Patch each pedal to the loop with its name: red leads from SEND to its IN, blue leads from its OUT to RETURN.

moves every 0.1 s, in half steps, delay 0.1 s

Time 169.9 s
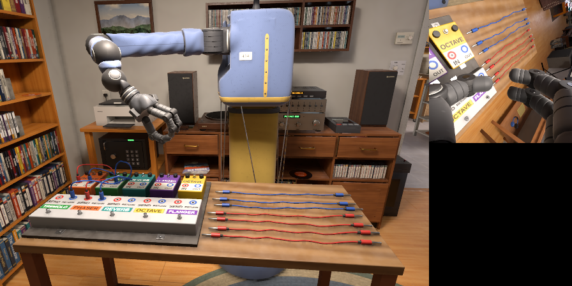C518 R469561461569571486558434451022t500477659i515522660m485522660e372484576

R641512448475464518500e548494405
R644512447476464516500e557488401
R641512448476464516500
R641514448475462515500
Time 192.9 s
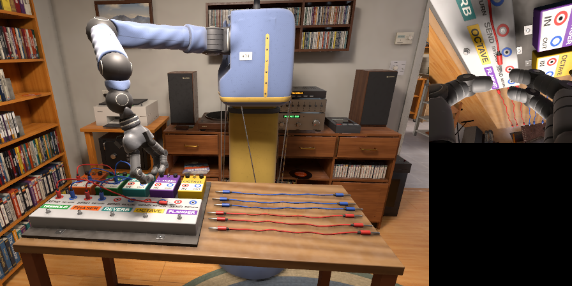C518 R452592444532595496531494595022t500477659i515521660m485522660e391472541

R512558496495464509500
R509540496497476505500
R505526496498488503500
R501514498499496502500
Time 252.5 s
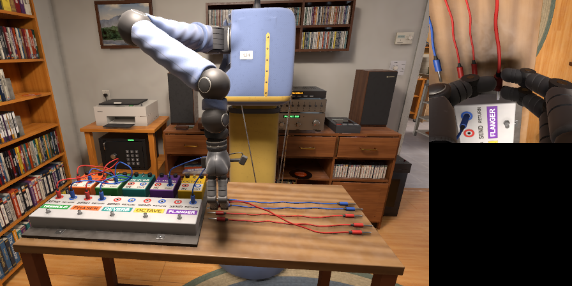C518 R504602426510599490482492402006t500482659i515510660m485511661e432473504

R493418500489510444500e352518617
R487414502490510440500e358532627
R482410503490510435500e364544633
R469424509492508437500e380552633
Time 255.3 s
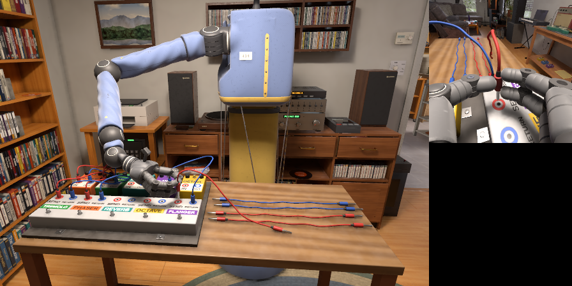C518 R468600448588526460459500409005t500482659i515510660m485511661e377514575

R496514491505500499500
R498514492
R500512496
R501512498
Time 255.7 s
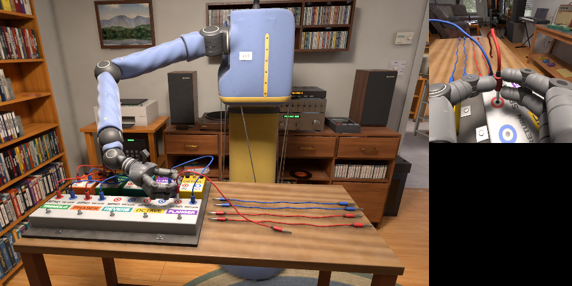C518 R467601447588526461459502409005t500482659i515510660m485511661e378515574

R501516498
R501520498
R501522498
R502522497
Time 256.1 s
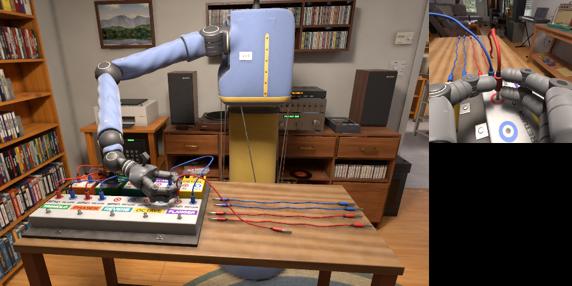C518 R467604447588526461459503409005t500482659i515510660m485511661e378517574

R502522497
hold
R504510498
hold
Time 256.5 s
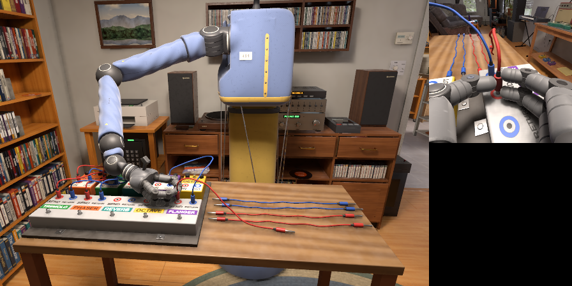C518 R467607447588526461459503409005t500482659i515510660m485511661e379518573

hold
hold
R501504498t500512493i500491495m500489494
Rt500504498i500497498m500496498
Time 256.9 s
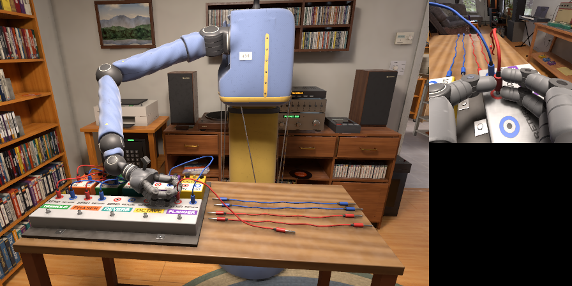C518 R467607447588526461459503409005t500482659i515510660m485511661e379518573

R502500497t500499500i500501500m500501500
R504496498501500503500t500498500i500502500m500502500
R508484495506498518500t500496500i500504500m500504500
R512474496509498531500t500495500i500505500m500505500e481450512
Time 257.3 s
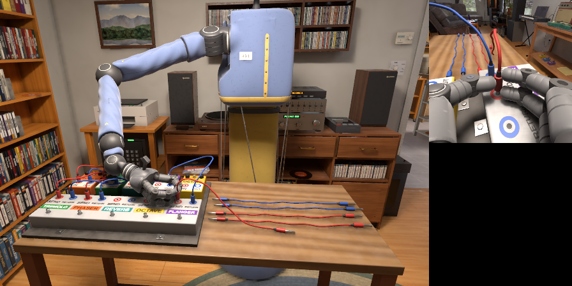C518 R467607447588527461459503409007t500481659i515511661m485511661e379518573

R515476495506498525500i500508500m500508500e484470518
R513492498503498511500t500500499m500506500e490494520
R508498498e492500516
hold
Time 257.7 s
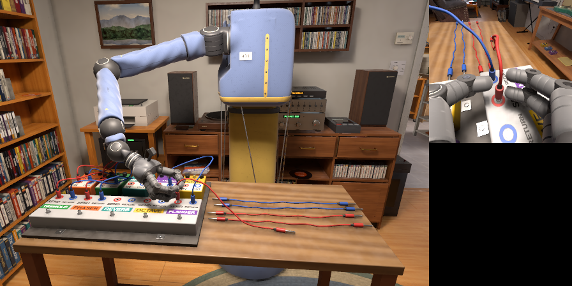C518 R469603447583542463459500409019t500477659i515518660m485519661e377512573

Rt500501500m500500499
R502504497
hold
hold
Rt500505500i500494499m500495500
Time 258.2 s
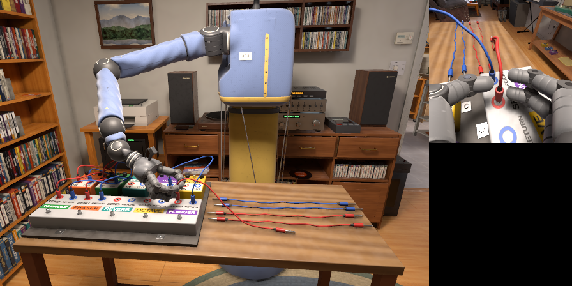C518 R470602447583542463460500408018t500479659i515519661m485519660e377513573

hold
Rt500505500m500495500
Rt500504500i500495500m500495500
Rt500503500i500496500m500495500
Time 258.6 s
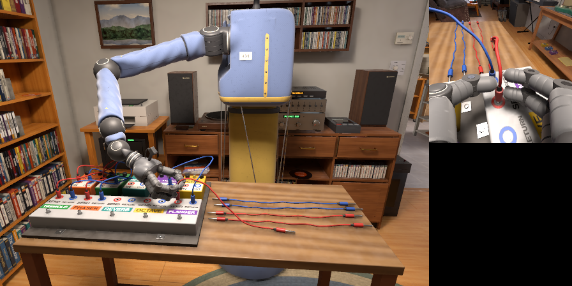C518 R470602447583542463460500408008t500484659i515514660m485515660e377513573

Rt500503500i500496500m500501500
Rt500499499i500495500m500501499
hold
Ri500495500
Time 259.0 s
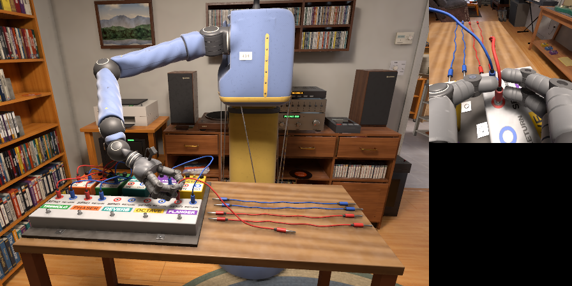C518 R470602447583542463460500408005t500485659i515509660m485515660e377512573

Rt500499500i500495500
Rt500501500i500498500
Rt500508496i500495496m500494497
Rt500516491i500490493m500488494
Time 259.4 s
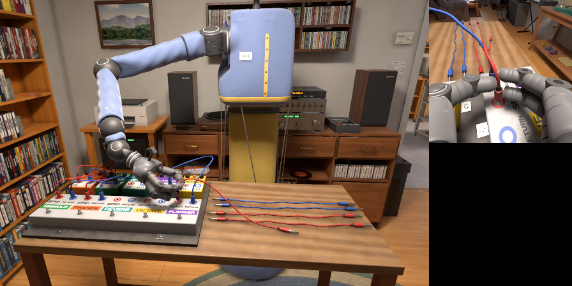C518 R470602447583542463460500408004t500484659i515506660m485514660e377513573

Rt500520487i500485490m500484492
hold
R503504499t500517489m500484492
R503506499i500487492
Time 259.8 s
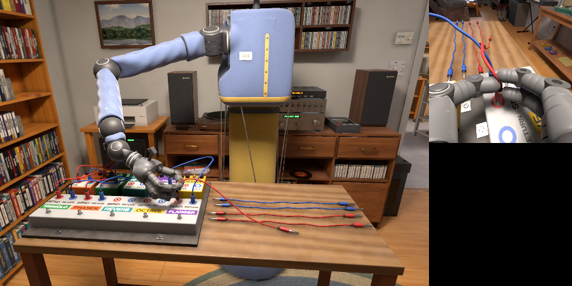C518 R470603447583542463460500408000t500488657i515503658m485513659e377513573

R502510501t500517489m500483491
R503514502
R505520503
R507526504i500487492
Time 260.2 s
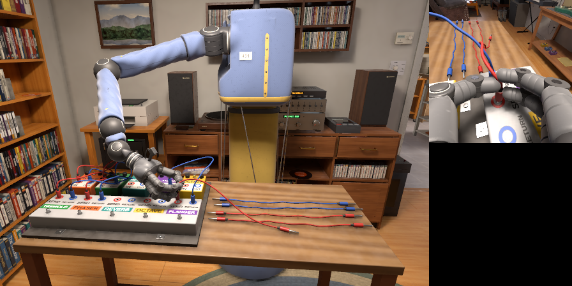C518 R470603447583542463460499408000t500489657i515503658m485514659e377513573

R507530504
R505530503
R506530501
R506530501
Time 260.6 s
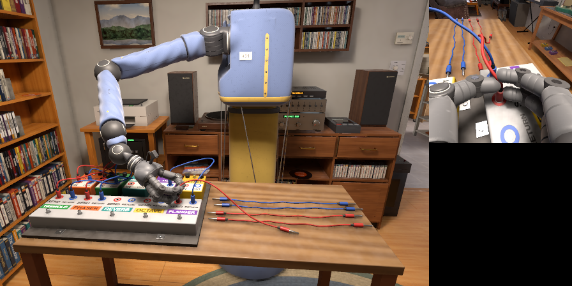C518 R470606447583542463460499408000t500489656i515503658m485514659e378514573

hold
hold
hold
hold
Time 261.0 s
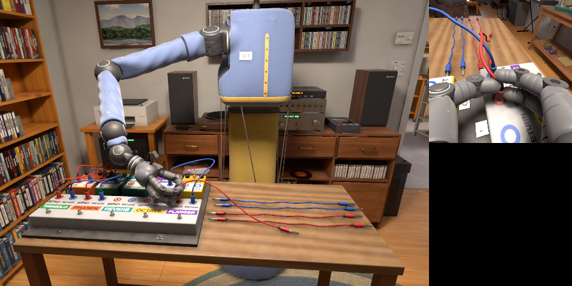C518 R470607447583542463460498408000t500489656i515500656m485515659e378515572

hold
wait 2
R503518502t500514492i500492495m500484493
R503514502t500504497i500504500m500493497
R504508500t500492502i500516503m500503500
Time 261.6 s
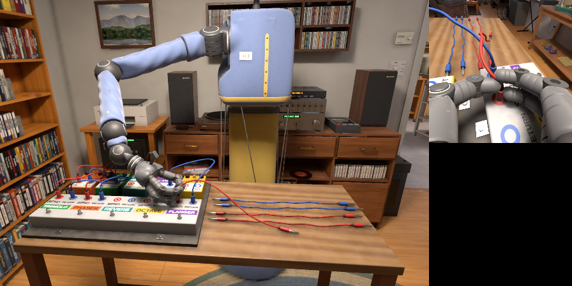C518 R470607447583542463460498408000t500489656i515500657m485515659e378515572

R502502501t500487504i500521504m500506501
R490494505t500486504i500521504m500507501
R478484510500500500500t500493501i500513501
R472468511495496504500i500504500
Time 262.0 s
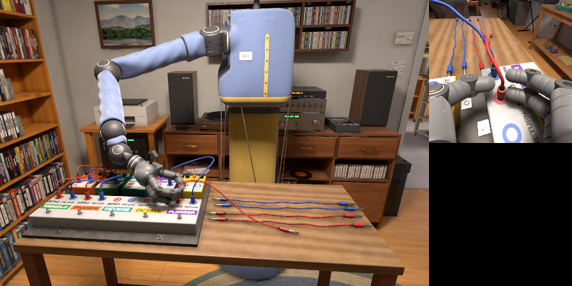C518 R469606448583542463460500408019t500478659i515519660m485520660e378514574

R476452509488492509500t500501499i500499500m500500501
R485432502478486517500t500501500m500499500e475440529
R491416499471480525500i500498500
R495398497464474532500
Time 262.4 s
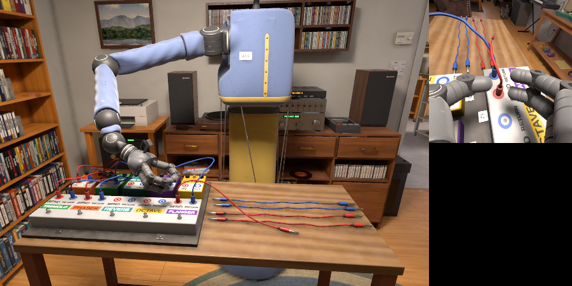C518 R464598450582544464463492407024t500477658i515523660m485523660e374506578

R495388501462470536500
R497384501462466536500
R501388498462464536500e487426518
R520416491463466534500e494438506
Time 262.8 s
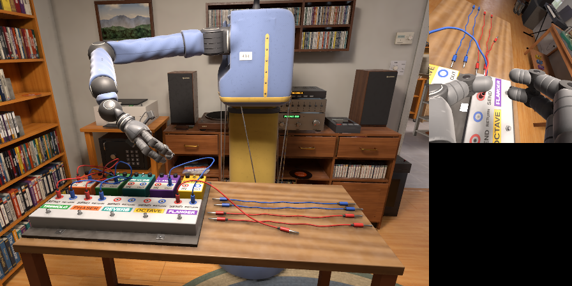C518 R463572451577555466491457410022t500477659i515522660m485522660e371492580

R543444484467466531500
R576478476467462531500
R600502469466460533500
R618516466466458533500e531476425
